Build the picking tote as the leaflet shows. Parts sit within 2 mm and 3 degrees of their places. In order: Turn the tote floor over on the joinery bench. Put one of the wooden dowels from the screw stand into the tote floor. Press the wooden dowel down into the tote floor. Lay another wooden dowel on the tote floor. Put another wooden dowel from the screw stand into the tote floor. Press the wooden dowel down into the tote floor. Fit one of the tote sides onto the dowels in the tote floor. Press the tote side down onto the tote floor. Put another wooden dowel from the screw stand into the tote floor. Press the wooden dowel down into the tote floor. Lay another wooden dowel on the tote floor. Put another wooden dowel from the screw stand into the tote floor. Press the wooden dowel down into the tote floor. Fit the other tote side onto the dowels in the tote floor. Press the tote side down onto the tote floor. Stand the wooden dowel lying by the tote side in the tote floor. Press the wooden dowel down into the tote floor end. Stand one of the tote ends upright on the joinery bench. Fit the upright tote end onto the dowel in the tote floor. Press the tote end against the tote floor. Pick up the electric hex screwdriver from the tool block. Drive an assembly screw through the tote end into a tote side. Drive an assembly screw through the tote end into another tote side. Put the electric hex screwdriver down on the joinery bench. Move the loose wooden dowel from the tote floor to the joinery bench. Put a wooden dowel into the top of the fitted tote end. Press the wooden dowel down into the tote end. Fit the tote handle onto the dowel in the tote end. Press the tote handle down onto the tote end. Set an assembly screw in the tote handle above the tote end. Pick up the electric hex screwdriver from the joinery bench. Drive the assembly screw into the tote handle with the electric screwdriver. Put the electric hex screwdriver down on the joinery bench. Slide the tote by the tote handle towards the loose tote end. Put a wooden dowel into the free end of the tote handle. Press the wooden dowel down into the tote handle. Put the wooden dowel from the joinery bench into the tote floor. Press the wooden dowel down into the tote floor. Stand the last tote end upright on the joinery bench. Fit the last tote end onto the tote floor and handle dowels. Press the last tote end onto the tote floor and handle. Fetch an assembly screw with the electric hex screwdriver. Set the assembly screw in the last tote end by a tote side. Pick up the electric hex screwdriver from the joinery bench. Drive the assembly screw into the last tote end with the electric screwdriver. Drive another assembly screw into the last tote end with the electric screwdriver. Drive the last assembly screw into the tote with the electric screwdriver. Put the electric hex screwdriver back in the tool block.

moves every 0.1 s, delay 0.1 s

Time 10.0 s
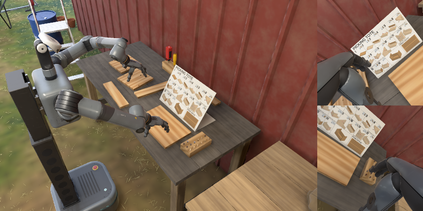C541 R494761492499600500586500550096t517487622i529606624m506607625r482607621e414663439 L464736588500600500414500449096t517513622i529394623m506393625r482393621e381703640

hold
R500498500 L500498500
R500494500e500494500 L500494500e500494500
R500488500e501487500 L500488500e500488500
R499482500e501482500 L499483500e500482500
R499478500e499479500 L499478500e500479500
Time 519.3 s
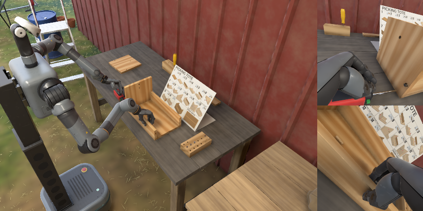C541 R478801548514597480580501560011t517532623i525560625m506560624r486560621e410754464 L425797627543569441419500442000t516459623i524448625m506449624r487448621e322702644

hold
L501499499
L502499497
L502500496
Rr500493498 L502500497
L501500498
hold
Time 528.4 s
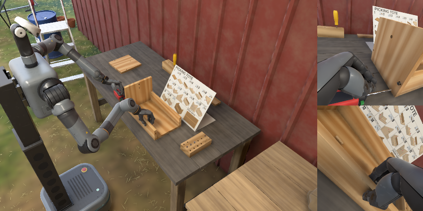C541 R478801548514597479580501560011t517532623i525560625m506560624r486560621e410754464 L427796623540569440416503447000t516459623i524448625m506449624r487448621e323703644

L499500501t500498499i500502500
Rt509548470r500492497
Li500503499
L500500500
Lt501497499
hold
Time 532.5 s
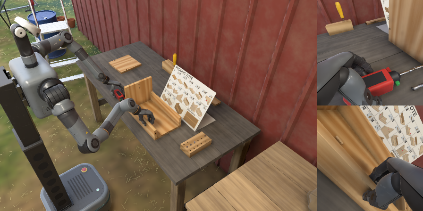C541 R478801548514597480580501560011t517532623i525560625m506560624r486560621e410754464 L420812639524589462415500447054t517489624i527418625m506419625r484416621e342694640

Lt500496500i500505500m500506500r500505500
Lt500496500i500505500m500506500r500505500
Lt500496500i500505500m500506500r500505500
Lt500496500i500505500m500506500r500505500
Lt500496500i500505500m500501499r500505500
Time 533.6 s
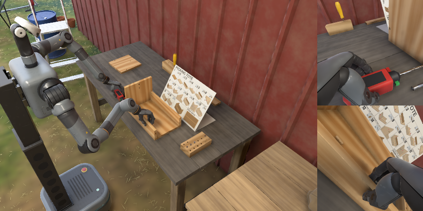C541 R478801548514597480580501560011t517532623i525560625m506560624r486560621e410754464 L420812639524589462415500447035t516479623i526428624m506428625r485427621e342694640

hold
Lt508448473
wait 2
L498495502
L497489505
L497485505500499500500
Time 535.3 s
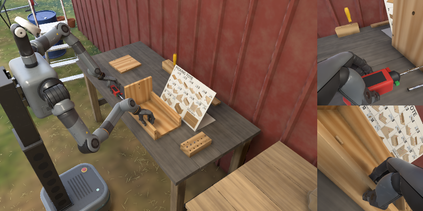C541 R478801548514597479580501560011t517532623i525560625m506560624r486560621e410754464 L414801639526590464419500442035t516480623i526428625m506428625r485427621e341681640

L504499495
L505499494
L505500495
hold
L501499499
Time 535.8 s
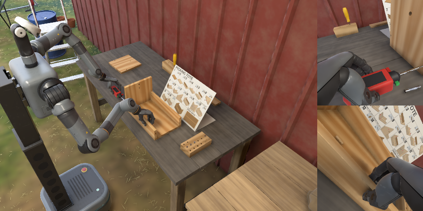C541 R478801548514597479580501560011t517532623i525560625m506560624r486560621e410754464 L416802636526590464419500442035t516480623i526428625m506428625r485427621e343681639

L501498498
L502499497
L502499497
L502499497
Lt509448473
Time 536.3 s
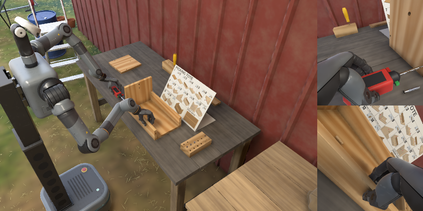C541 R478801548514597479580501560011t517532623i525560625m506560624r486560621e410754464 L417802636526590464419500442035t516480623i526428625m506428625r485427621e344680639

L502498497
hold
hold
hold
hold
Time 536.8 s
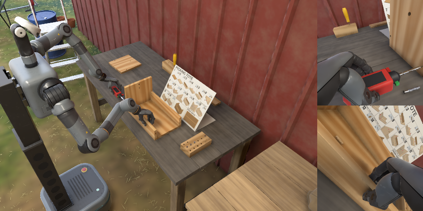C541 R478801548514597479580501560011t517532623i525560625m506560624r486560621e410754464 L417801636526590464419500442035t516480623i526428625m506428625r485427621e345680638

hold
hold
hold
hold
hold
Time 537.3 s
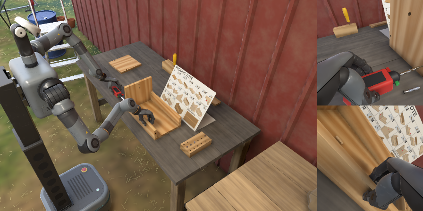C541 R478801548514597479580501560011t517532623i525560625m506560624r486560621e410754464 L417801636526590464419500442035t517480623i526428625m506428625r485427621e345680638

hold
hold
hold
hold
hold
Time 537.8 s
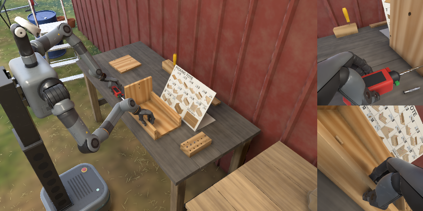C541 R478801548514597479580501560011t517532623i525560625m506560624r486560621e410754464 L417801636526590464419500442035t517480623i526428625m506428625r485427621e345680638

hold
hold
Lt510448473r500507498
hold
hold
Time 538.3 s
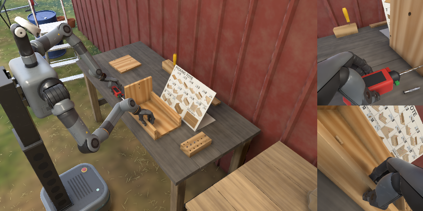C541 R478801548514597479580501560011t517532623i525560625m506560624r486560621e410754464 L417801636526590464419500442035t517480623i526428625m506428625r485428621e345680638

L502499496
hold
hold
hold
hold
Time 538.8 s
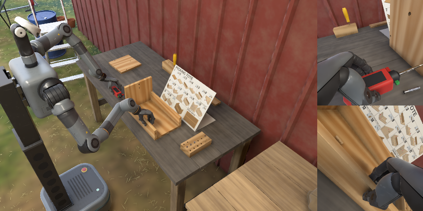C541 R478801548514597479580501560011t517532623i525560625m506560624r486560621e410754464 L417801636526590464419500442035t518480624i526428625m506428625r485428621e345680638

hold
hold
hold
hold
hold
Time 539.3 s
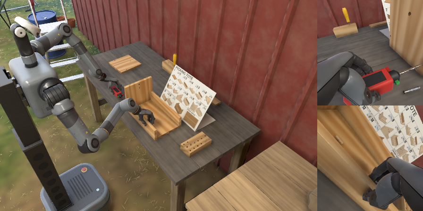C541 R478801548514597479580501560011t517532623i525560625m506560624r486560621e410754464 L417801636526590464419500442035t518480624i526428625m506428625r485428621e345680638

hold
hold
hold
hold
hold
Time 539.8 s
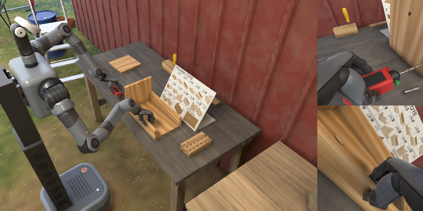C541 R478801548514597479580501560011t517532623i525560625m506560624r486560621e410754464 L417801636526590464419500442035t518480624i526428625m506428625r485428621e345680638

hold
hold
hold
hold
hold
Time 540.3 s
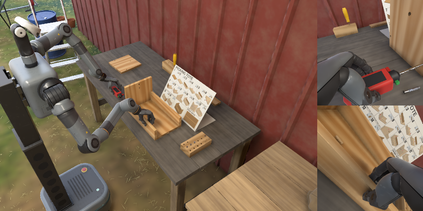C541 R478801548514597479580501560011t517532623i525560625m506560624r486560621e410754464 L417801636526590464419500442035t518480624i526428625m506428625r485428621e345680638

hold
L500499499
L498499501
L497498501
hold
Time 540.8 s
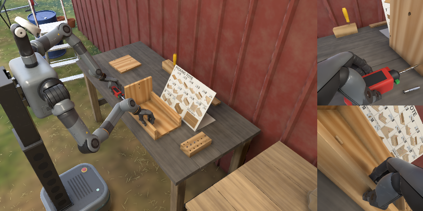C541 R478801548514597480580501560011t517532623i525560625m506560624r486560621e410754464 L416801636526589464419500442035t520480624i526428625m506429625r485429620e344681639

L499498500t505448473i497533487m500519493r499505499
hold
L500498498
L501498497
L502499497
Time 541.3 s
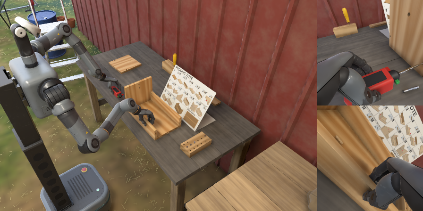C541 R478801548514597479580501560011t517532623i525560625m506560624r486560621e410754464 L416801635526590464419500442035t519480624i526428625m506429625r485429621e344680639

L503499496
hold
hold
hold
hold
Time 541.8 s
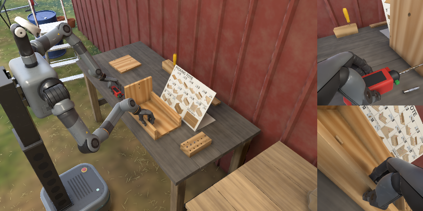C541 R478801548514597479580501560011t517532623i525560625m506560624r486560621e410754464 L416801635526590464419500441035t518480624i526428625m506428625r485429621e345680638

hold
hold
hold
hold
hold
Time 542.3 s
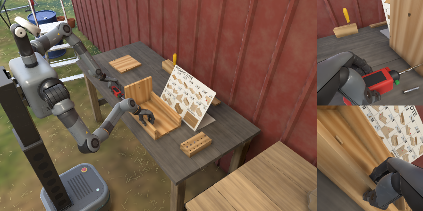C541 R478801548514597479580501560011t517532623i525560625m506560624r486560621e410754464 L416801635526590464419500441035t518480623i526428625m506428625r485429621e345680638

hold
Lt506448473r500506499
hold
hold
Li497532487r500507498
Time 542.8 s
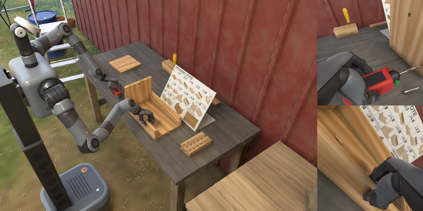C541 R478801548514597479580501560011t517532623i525560625m506560624r486560621e410754464 L416801635526590464419500441035t517480623i526428625m506428625r485428621e345680638

hold
hold
hold
hold
hold
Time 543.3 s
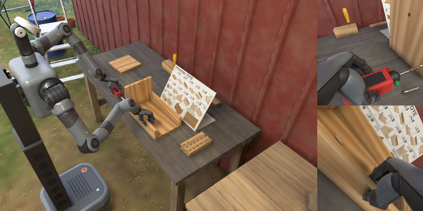C541 R478801548514597479580501560011t517532623i525560625m506560624r486560621e410754464 L417801635526590464419500441035t516480623i526429625m506428625r485428621e345680638

hold
hold
hold
hold
hold
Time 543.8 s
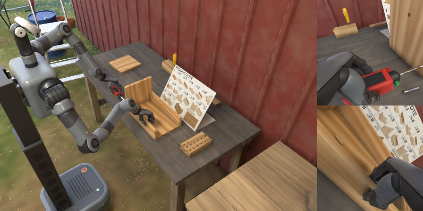C541 R478801548514597479580501560011t517532623i525560625m506560624r486560621e410754464 L417801635526590464419500442035t516480623i526429624m506428625r485428621e345680638

hold
Lr499507498
hold
Lr499507498
Lt509447473r499507498
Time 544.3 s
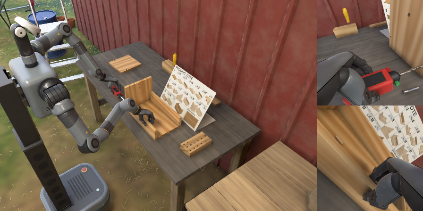C541 R478801548514597479580501560011t517532623i525560625m506560624r486560621e410754464 L417801635526590464419500442035t516480623i526429624m506428625r485428621e345680638

Lr499507498
Lr499507498
Lr499506499
Lr499506499
Lr499506499
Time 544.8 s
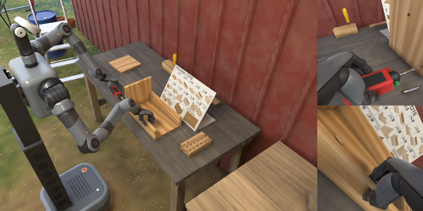C541 R479801548514597479580501560011t517532623i525560625m506560624r486560621e410754464 L417801635526590464419500442035t516480623i526429625m506428625r485428621e345680638

Lr499507498
Lr499507498
Lr499506498
L500499500500500499500r499506499
L499499502m500519493r499506499
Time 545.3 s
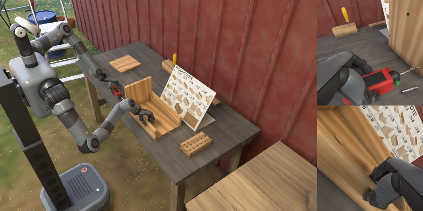C541 R478801548514597479580501560011t517532623i525560625m506560624r486560621e410754464 L417801635525589463419499442035t517480623i526428625m506428625r485428621e345680638

L497499504r499506499
L495499503r499506499
L493500501r499506498
Lr499506498
R499500500 L496499503r499506499
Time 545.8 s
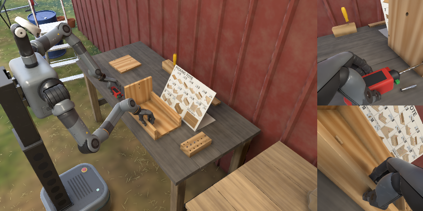C541 R478801548514597480580501560011t517532623i525560625m506560624r486560621e410754464 L415801634525589463418499442035t519480623i526428625m506428625r485429621e343680639

L498499501r499505499
L501499497t506447473r499506499
L503499496r499506498
L502498496r499506498
Lr499506498
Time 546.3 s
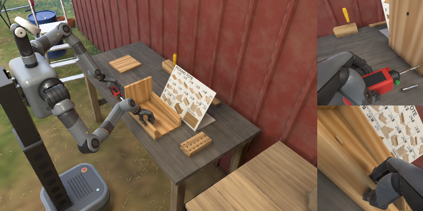C541 R478801548514597479580501560011t517532623i525560625m506560624r486560621e410754464 L415801635526589464419500442035t518480623i526428625m506428625r485428621e343680639

Lr499506499
Lr499506499
Lr499506499
Lt507448473r499506499
R499500500 L500500499r499506499
L498499502r499506499
L498499502r499506498
L499498502r499507498
